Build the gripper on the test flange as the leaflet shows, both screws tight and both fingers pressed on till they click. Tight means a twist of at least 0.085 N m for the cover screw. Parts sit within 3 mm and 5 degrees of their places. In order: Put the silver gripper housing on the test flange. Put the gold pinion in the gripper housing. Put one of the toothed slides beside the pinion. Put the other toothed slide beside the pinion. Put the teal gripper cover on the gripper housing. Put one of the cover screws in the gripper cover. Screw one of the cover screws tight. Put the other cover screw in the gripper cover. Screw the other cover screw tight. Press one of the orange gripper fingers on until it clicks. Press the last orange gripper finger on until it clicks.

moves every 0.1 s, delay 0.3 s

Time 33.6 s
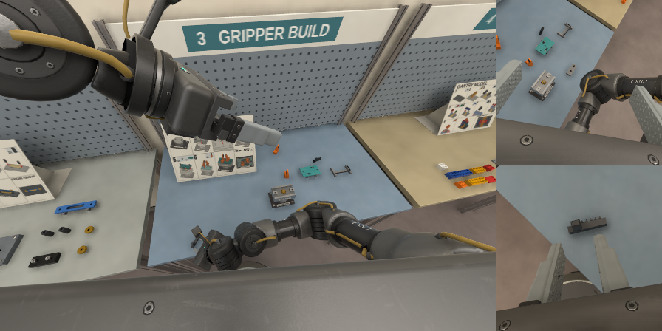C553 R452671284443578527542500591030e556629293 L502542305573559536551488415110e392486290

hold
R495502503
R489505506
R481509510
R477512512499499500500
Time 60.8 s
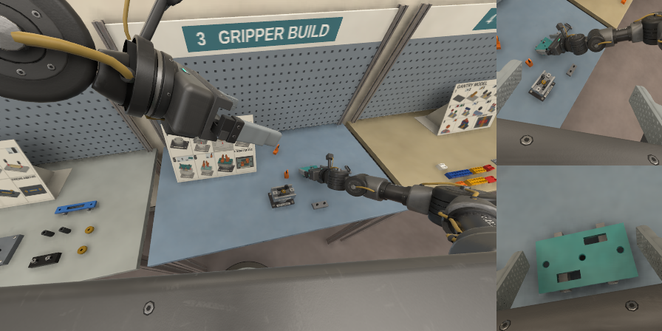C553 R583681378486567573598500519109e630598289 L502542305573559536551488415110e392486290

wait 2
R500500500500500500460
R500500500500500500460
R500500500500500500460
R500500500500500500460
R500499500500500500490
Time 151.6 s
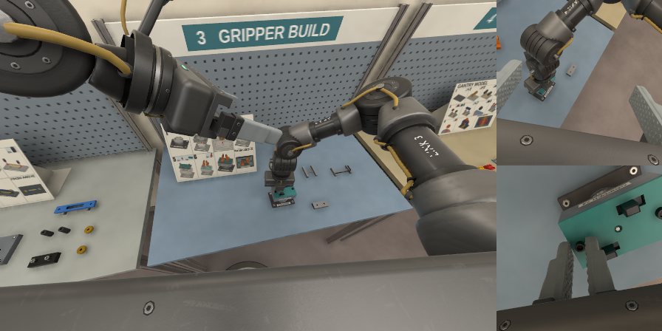C553 R530665336500600500600500508014e578557334 L502541305573559536551488415110e392485289

R499500499500440500500e501500500
R500499500500441500500e504503499
R501500500500440500500
R501500500499440500500e501500500
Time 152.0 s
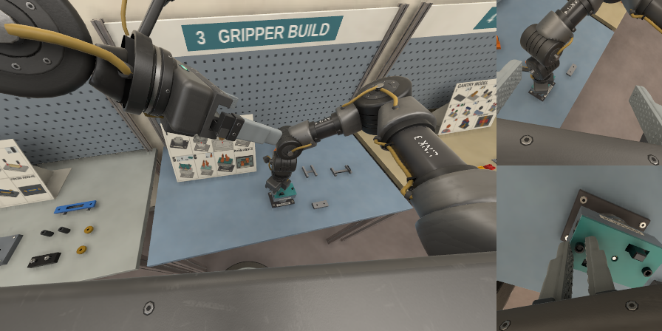C553 R530665336500600500561500579014e577556335 L502541305573559536551488415110e391485289

R500500500499440500500
R499500500500440500500e501500500
R499499500500439500500e500499500
R500500499500444500500
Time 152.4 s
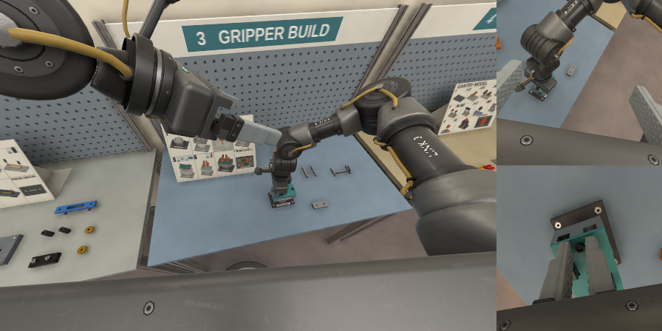C553 R530665336500600500484500599014e577557334 L502542305573559536551488415110e392486289

R501500500500462500500
hold
R500500500
hold
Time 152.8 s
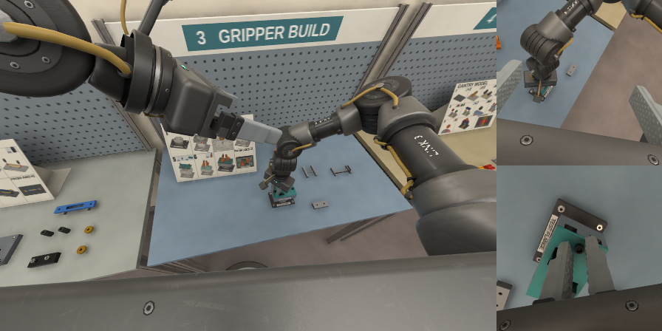C553 R530665336500600500417500556014e577556335 L502541305573559536551488415110e392485289

R500500500500500500500
R500500500
hold
R500500500500500500486
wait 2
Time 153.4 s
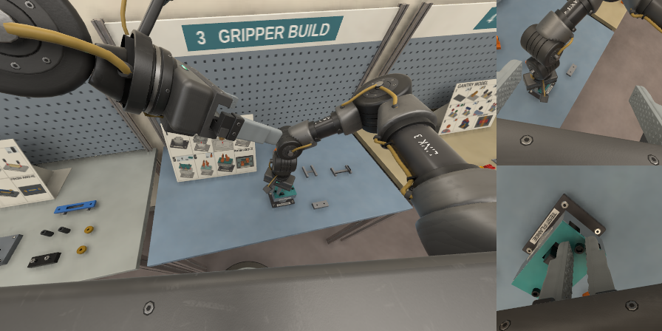C553 R530665336500600500410500544014e577556335 L502541305573559536551488415110e392485289

hold
R500500499500512500500
R500500499500534500500
R500500500500552500500
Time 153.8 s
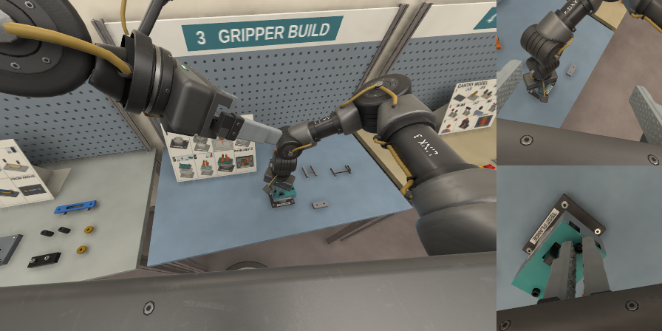C553 R530665336500600500410500544009e577556335 L502541305573559536551488415110e392485289

R500500500500559501500
R500500500500560501500
R500500500500560500500
R500500500500560500500
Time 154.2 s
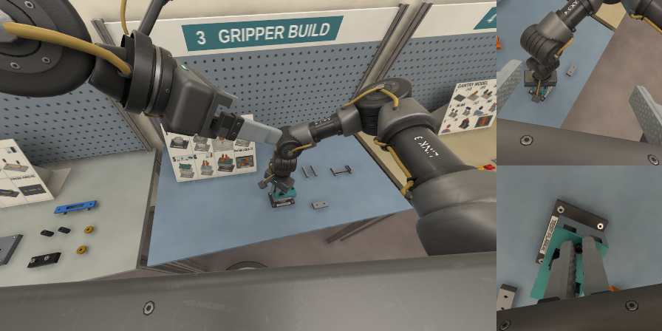C553 R530665336500600500434500575009e578558334 L502541305573559536551488415110e392485289

R500500499500560500500e504509498
R500500499500560500500
R500500499500559500500
R500500499500559500500
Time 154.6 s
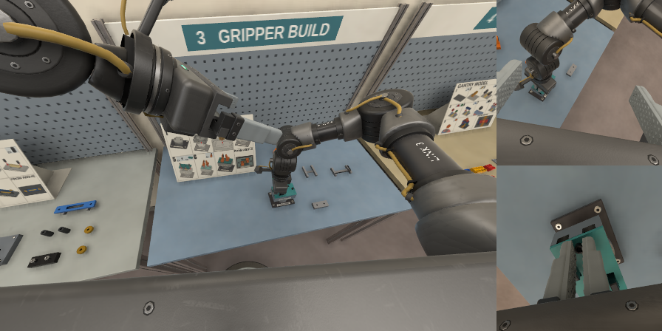C553 R530665336500600500510500599009e582564333 L502541305573559536551488415110e392485289

R500500499500560500500
R500500499500560500500
R500500499500560500500e500504499
R500500499500560500500e498497501
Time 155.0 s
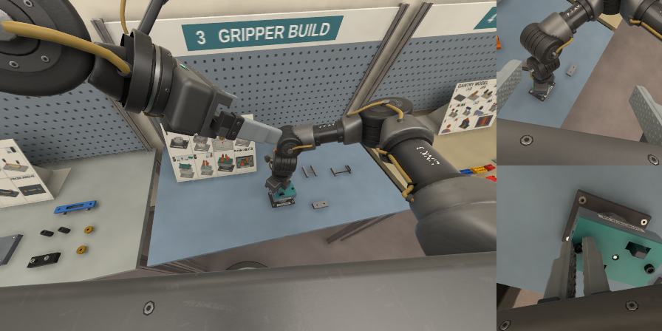C553 R530665336500600500580500561009e584567332 L502541305573559536551488415110e392485289

R500500499500560500500
R499500499500560500500e499501500
R499500499500560500500e499501500
R499500499500559500500e499501500
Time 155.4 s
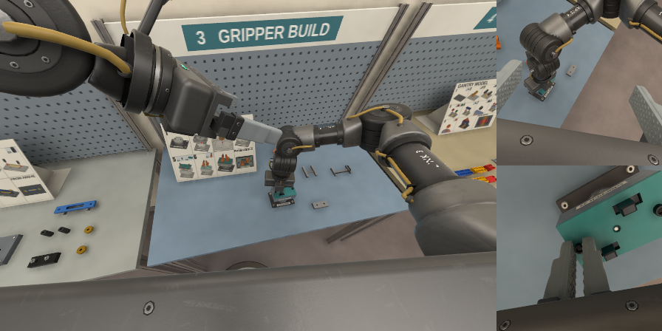C553 R530665336500600501598500483009e584570331 L502541305573559536551488415110e391485289

R499500499500559500500e499498501
R499500499500559501500e500499500
R499500499500560501500e500499500
R499500499500560501500e500499500
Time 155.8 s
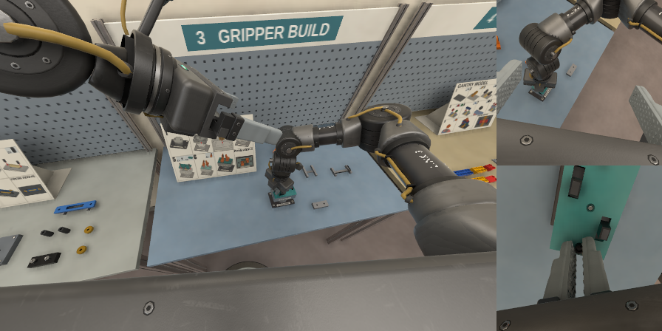C553 R530665336501600500554500416009e584570331 L502541305573559536551488415110e391485289

R499500500500560500500
R499500500500560500500e501504499
R499500500500560500500e500500500
R499500500500560501500
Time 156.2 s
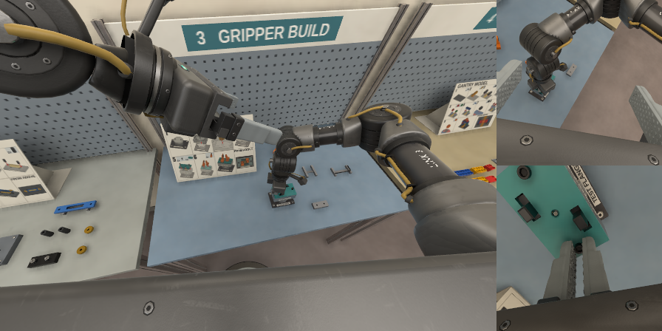C553 R530665336500600500476500403009e584570331 L502541305573559536551488415110e391485289

R499500500500560500500e503506498
R499500500500548500500
R499500500500525500500
hold
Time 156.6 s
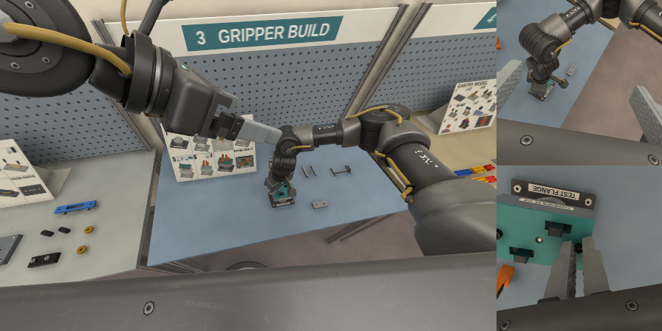C553 R530665336501600500412500452009e584571331 L502541305573559536551488415110e391485289

hold
hold
R500500500500500501515
R500500500500500501505
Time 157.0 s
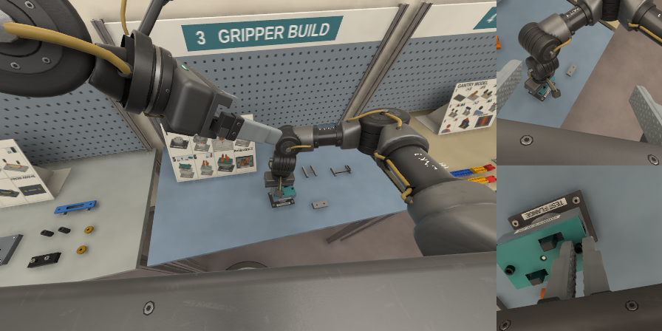C553 R530665336501600499400501494009e584573331 L502541305573559536551488415110e391485289

hold
hold
hold
hold
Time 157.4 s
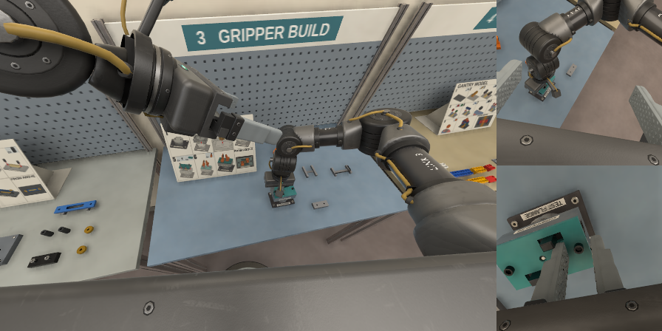C553 R530665336500600499400500494024e585573330 L502541305573559536551488415110e392485289

R500500500500488500500
R500500500500466500500
R500500500500448500500e495488504
R499500500500441500500
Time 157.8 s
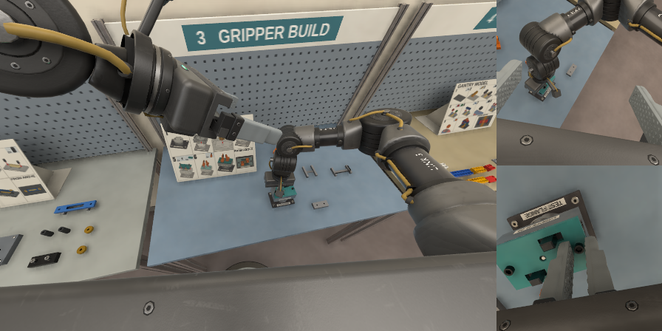C553 R530665336500600499400500493014e585573330 L502541305573559536551488415110e392485289

R500500500501440500500
R500500499500440500500
R500499500500440500500e495488503
R500499500500440500500
